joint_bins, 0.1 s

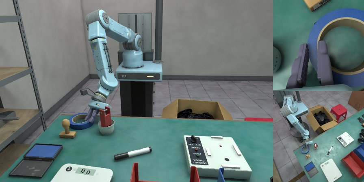R joints 21 64 21 101 -163 51 -45, 706 -124 31, 73 -33 -60, -40 -91 0, 15. Torso joints 519. Base. Camera 1418 179 459, -92 -11 -37, -11 99 -2

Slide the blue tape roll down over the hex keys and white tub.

129 124 130 130 132 126 126 0 128 128 128 128
